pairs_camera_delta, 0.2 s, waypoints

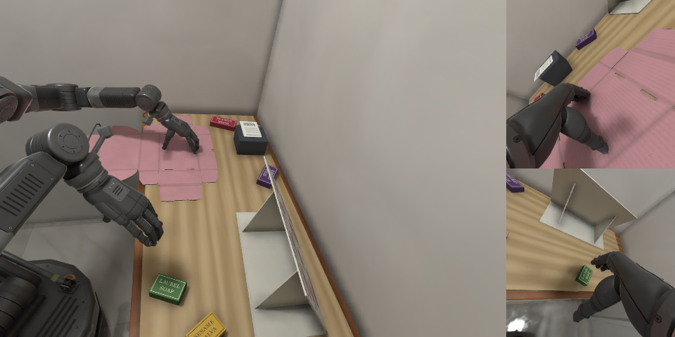R -265 125 603, -19 74 65, 97 26 -1, 96, tips 15 -12 123, 21 106 124, 4 106 125, -13 107 122, -28 104 102. L -285 -77 1066, -16 74 65, -99 -10 -12, 96, tips 15 12 123, 21 -106 124, 4 -106 125, -13 -107 122, -28 -104 102. Base. Camera 716, 19 -74 -65

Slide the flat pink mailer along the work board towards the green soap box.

R: position x=+0 y=+0 z=+0 | L: position x=-1 y=+1 z=+2 rotation rx=-0.1 ry=-0.2 rz=+0.1 thumb thumb_x=+0 thumb_y=+0 thumb_z=+0 middle middle_x=+0 middle_y=+0 middle_z=+0 | base forward=+0 left=+0 turn_left=+0.0
